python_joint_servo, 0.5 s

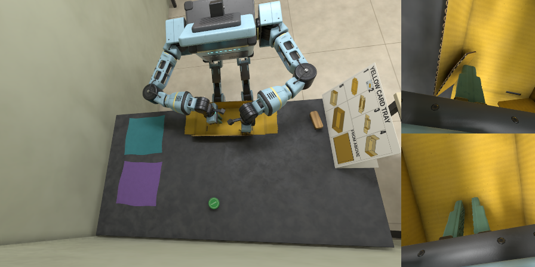R joints 105 33 -81 110 -99 76 -14, 469 -54 817, 2 32 -95, 100 -3 1, 14. L joints 119 27 -89 91 -89 83 -28, 545 86 850, 0 -12 -99, -100 4 0, 0. Torso joints 343. Base. Camera 1021 102 2036, -36 -20 -91, -2 98 -21
right.servo_j([1.830, 0.580, -1.408, 1.917, -1.726, 1.330, -0.245])
right.gripper.move(0.014)
left.servo_j([2.069, 0.465, -1.555, 1.583, -1.558, 1.456, -0.497])
left.gripper.move(0.000)
torso.move(0.343)
base.move(0.000, 0.000, 0.000)

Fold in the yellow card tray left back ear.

right.servo_j([1.814, 0.577, -1.421, 1.906, -1.737, 1.320, -0.251])
left.servo_j([2.067, 0.586, -1.556, 1.721, -1.564, 1.471, -0.480])
